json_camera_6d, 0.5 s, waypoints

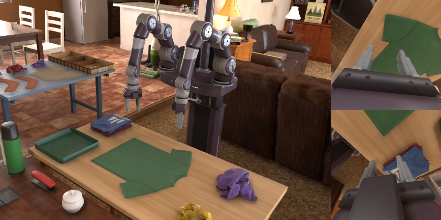R -187 -7 1813, -5 91 41, -90 13 -40, 52. L 76 71 1670, -5 91 40, -14 39 -91, 58. Base. Camera 1711, 5 -91 -40
{"right": {"position": [-0.187, -0.007, 1.813], "rotation": [0.423, 0.386, -0.820, -0.905, 0.133, -0.404], "gripper": 0.052}, "left": {"position": [0.076, 0.071, 1.670], "rotation": [0.989, 0.103, -0.104, -0.136, 0.394, -0.909], "gripper": 0.058}, "base": [0.000, 0.000, 0.000]}

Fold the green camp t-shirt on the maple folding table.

{"right": {"position": [-0.182, 0.019, 1.778], "rotation": [0.683, 0.327, -0.653, -0.729, 0.249, -0.638], "gripper": 0.044}, "left": {"position": [0.114, 0.082, 1.660], "rotation": [0.900, 0.217, -0.379, -0.434, 0.345, -0.832], "gripper": 0.051}, "base": [0.000, 0.000, 0.000]}
